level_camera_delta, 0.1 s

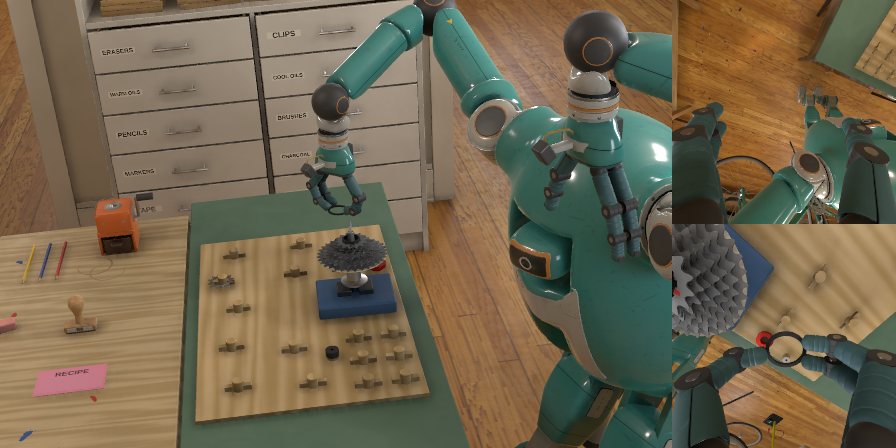R -63 943 1822, 0 100 -1, -72 0 69, 33, tips 0 -25 129, 12 25 130, -12 25 131. L 269 622 1127, 0 100 0, -42 0 91, 126, tips 0 75 145, 12 -74 147, -12 -74 147. Base. Camera 1092, -3 47 88, 100 7 0

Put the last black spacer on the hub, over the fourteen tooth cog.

R503450480500500499485t500505498i500496499m500495499 L500500500500500500500 B500500500
